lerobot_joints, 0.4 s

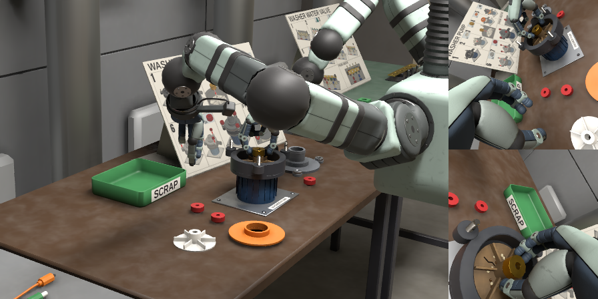R joints 143 7 52 124 37 7 -2, 428 8 120, -1 0 -100, 91 41 -1, 33, tips 13 17 105, 20 62 105, 5 62 105, -8 34 55. L joints 156 68 39 113 53 -35 -97, 426 275 176, 0 0 -100, -47 88 0, 31, tips 13 -18 104, 20 -61 105, 5 -61 105, -8 -34 55. Torso joints 659. Base. Camera -330 1405 643, 49 -81 -32, -85 -53 3
{"right_j1.pos": 143.3, "right_j2.pos": 7.5, "right_j3.pos": 52.1, "right_j4.pos": 124.3, "right_j5.pos": 36.9, "right_j6.pos": 6.8, "right_j7.pos": -1.6, "right_grip.pos": 41, "right_thumb_x.pos": 12.7, "right_thumb_y.pos": 16.6, "right_thumb_z.pos": 104.7, "right_index_x.pos": 20.0, "right_index_y.pos": 62.2, "right_index_z.pos": 105.1, "right_middle_x.pos": 5.4, "right_middle_y.pos": 61.9, "right_middle_z.pos": 105.0, "right_ring_x.pos": -8.1, "right_ring_y.pos": 33.7, "right_ring_z.pos": 55.1, "left_j1.pos": 156.0, "left_j2.pos": 67.7, "left_j3.pos": 38.7, "left_j4.pos": 112.9, "left_j5.pos": 53.2, "left_j6.pos": -35.4, "left_j7.pos": -97.2, "left_grip.pos": 38, "left_thumb_x.pos": 12.8, "left_thumb_y.pos": -17.7, "left_thumb_z.pos": 104.2, "left_index_x.pos": 19.7, "left_index_y.pos": -60.9, "left_index_z.pos": 105.5, "left_middle_x.pos": 5.4, "left_middle_y.pos": -61.3, "left_middle_z.pos": 105.0, "left_ring_x.pos": -8.3, "left_ring_y.pos": -33.8, "left_ring_z.pos": 55.4, "t1.pos": 658.6, "forward.pos": 0.0, "left.pos": 0.0, "turn_left.pos": 0.0}

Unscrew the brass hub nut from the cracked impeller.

{"right_j1.pos": 143.9, "right_j2.pos": -13.7, "right_j3.pos": 59.2, "right_j4.pos": 111.4, "right_j5.pos": 64.3, "right_j6.pos": -13.4, "right_j7.pos": 50.8, "right_grip.pos": 28, "right_thumb_x.pos": 12.7, "right_thumb_y.pos": 22.6, "right_thumb_z.pos": 104.7, "right_index_x.pos": 20.0, "right_index_y.pos": 58.2, "right_index_z.pos": 105.1, "right_middle_x.pos": 5.4, "right_middle_y.pos": 56.9, "right_middle_z.pos": 105.0, "right_ring_x.pos": -8.1, "right_ring_y.pos": 34.0, "right_ring_z.pos": 54.4, "left_j1.pos": 155.8, "left_j2.pos": 67.5, "left_j3.pos": 38.8, "left_j4.pos": 112.9, "left_j5.pos": 53.0, "left_j6.pos": -35.3, "left_j7.pos": -96.9, "left_grip.pos": 38, "left_thumb_x.pos": 13.1, "left_thumb_y.pos": -17.5, "left_thumb_z.pos": 104.5, "left_index_x.pos": 19.7, "left_index_y.pos": -60.8, "left_index_z.pos": 105.5, "left_middle_x.pos": 5.4, "left_middle_y.pos": -61.2, "left_middle_z.pos": 105.1, "left_ring_x.pos": -8.2, "left_ring_y.pos": -33.8, "left_ring_z.pos": 55.5, "t1.pos": 658.5, "forward.pos": -0.1, "left.pos": 0.0, "turn_left.pos": 0.0}
